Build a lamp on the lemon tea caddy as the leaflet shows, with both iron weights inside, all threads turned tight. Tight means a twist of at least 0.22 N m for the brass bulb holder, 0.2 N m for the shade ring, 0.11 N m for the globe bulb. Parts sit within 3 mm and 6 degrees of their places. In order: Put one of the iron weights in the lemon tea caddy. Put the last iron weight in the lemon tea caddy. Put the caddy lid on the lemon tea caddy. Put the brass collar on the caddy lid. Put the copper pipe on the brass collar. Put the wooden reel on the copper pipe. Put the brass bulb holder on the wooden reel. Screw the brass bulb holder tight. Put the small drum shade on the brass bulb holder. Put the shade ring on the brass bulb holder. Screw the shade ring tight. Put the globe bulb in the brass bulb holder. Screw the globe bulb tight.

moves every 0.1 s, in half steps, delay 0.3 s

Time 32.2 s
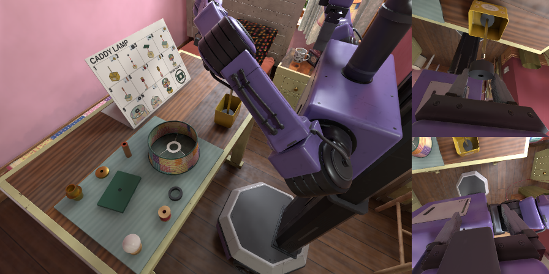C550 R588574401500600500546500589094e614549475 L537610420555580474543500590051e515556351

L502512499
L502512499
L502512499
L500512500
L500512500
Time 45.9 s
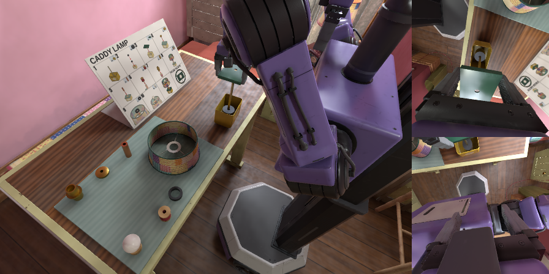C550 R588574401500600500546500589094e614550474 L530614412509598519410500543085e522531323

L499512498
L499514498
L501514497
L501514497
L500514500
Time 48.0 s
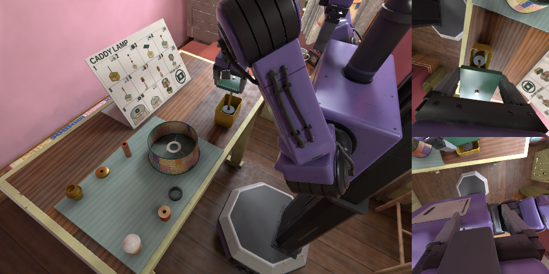C550 R588574401500600500546500589094e614550474 L530623411509598519410500543085e521533326

L497588499505500492500
L497596499505500492500
L499596498e472540534
L499586498
L499572498
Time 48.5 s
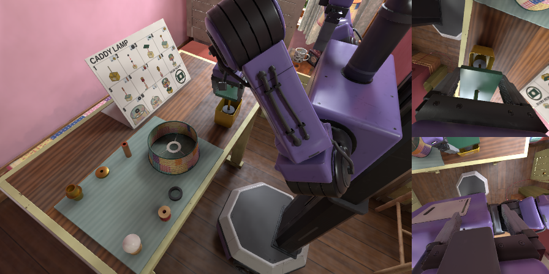C550 R588574401500600500546500589094e614550474 L530637411513597520410503543085e516538330

L499550498500500500500
L499530498
L502514499
L503506501
L503504501499500503500
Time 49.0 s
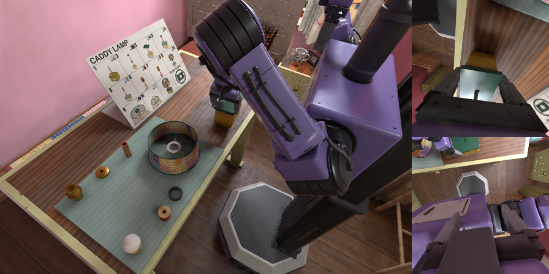C550 R588574401500600500546500589094e614549475 L530651411515597521410504543085e513544336

L503504501499500506500
L500506500495500508500
L500508500495500510500
L500508500
L500508500
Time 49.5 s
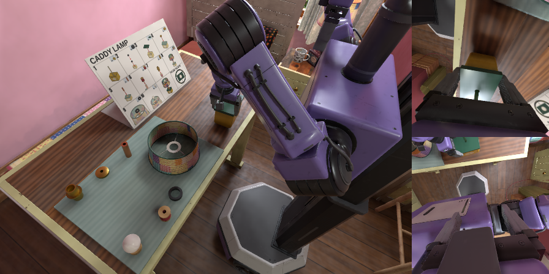C550 R588574401500600500546500589094e614549475 L530652411512597520410502543085e515543338

hold
hold
hold
hold
L500500500500500500510
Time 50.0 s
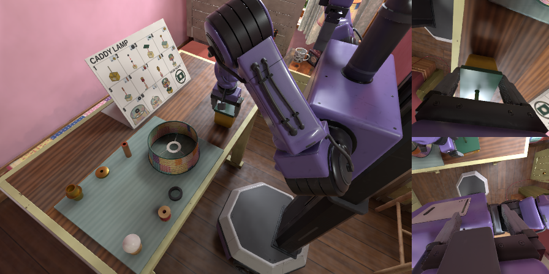C550 R588574401500600500546500589094e614549475 L530654411509598519410500543085e517543340

hold
L499494498
L498468497
L497434495
L495392492
L494364487
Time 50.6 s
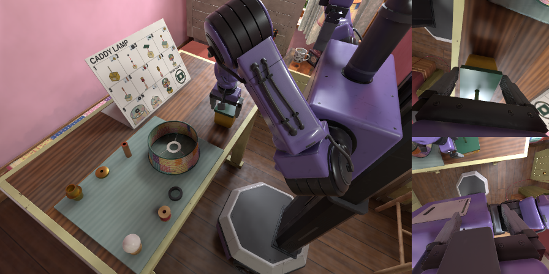C550 R588574401500600500546500589094e614550475 L530653411509598519410500543094e517542339

L493348485
L490348485
L475370478502498499500
L452400469503496498493
L416438449507492496500e469506409
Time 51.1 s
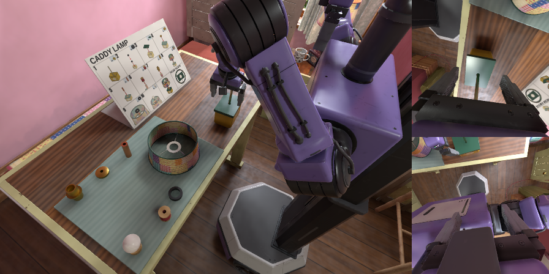C550 R588574401500600500546500589094e614550475 L529630409509598519410500543094e520533325

L385468433510488494496
L364494423515486493500
L356510418515486493495
L356522418516486495500
L356528418516486495496
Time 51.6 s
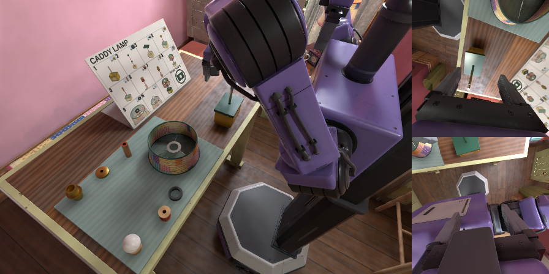C550 R588574401500600500546500589094e614550475 L515613401510597524408500539083e514534306

L357534420516486495500
L357538420516486495496e464572421
L357542420514486496500e466576431
L357546420515486498496
L357548420515486498500
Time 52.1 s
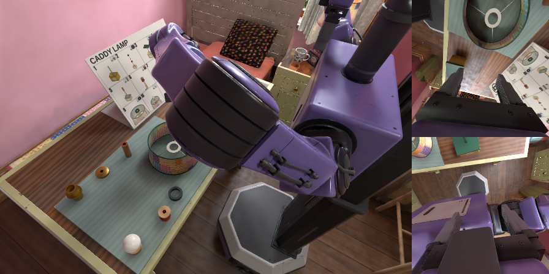C550 R588574401500600500546500589094e614550475 L486618384512592536405500530070e506546286

L360552420515486498495
L361558422515488498500
L362564424515488498496
L366570426516488499500
L370578428516486499500
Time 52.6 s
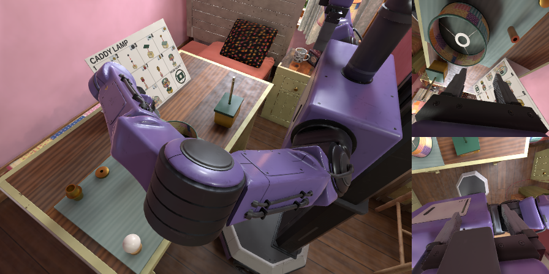C550 R588574401500600500546500589094e614550475 L457627368511587547402500521061e500561276

L380590434514486500500
L393600442512488500497
L421598457510492501500
L451586474
L476556489
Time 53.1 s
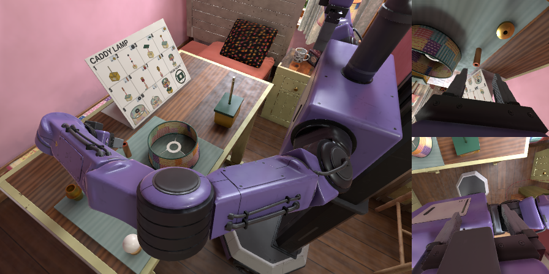C550 R588574401500600500546500589094e614550475 L431643353508582557401501513054e494576279

L491528501501498502500
hold
hold
L500500500
hold
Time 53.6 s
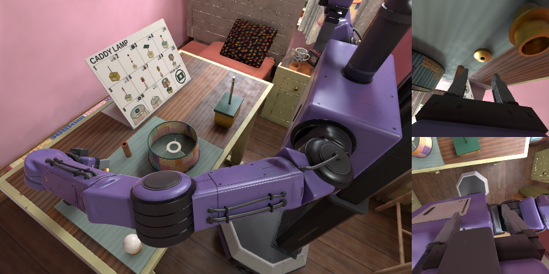C550 R588574401500600500546500589094e614549475 L422656348506580560401500510054e491584284

L500508500
L501522502
L501538502
L501550502
L500550500
L502546499
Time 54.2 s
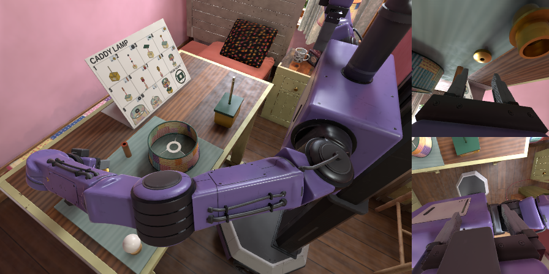C550 R588574401500600500546500589094e614550475 L422658348506580560400500510054e491585284

L500532500
hold
hold
L500500500
hold
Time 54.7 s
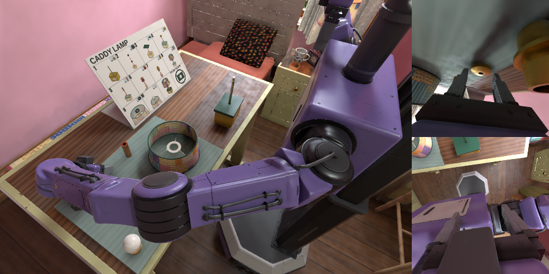C550 R588574401500600500546500589094e614549475 L422667348506580560400500510054e490589286

hold
L500500500500500500477
hold
hold
hold
L501486502
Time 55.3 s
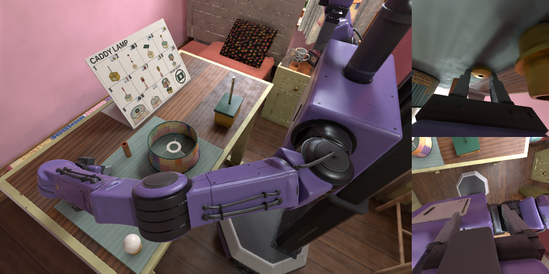C550 R588574401500600500546500589094e614550475 L422668348506580560400500510043e490589286

L502462503
L508430521500506500500
L523402547500514500500
L540388579500522500500
L555388602500530500500e500450526
L568396616500534500500
L579406618499538498500
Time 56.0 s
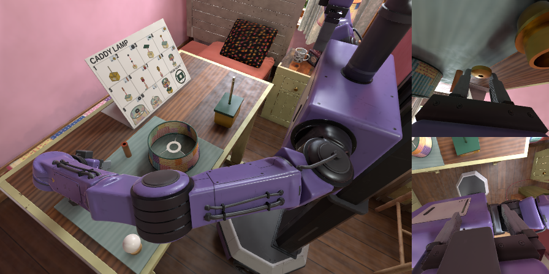C550 R588574401500600500546500589094e614549475 L424657353508580560401500514043e490582286

L589414619501540497500
L597420616502544499500
L606424615502544499500
L611428612500546500500
L618432605500546500500
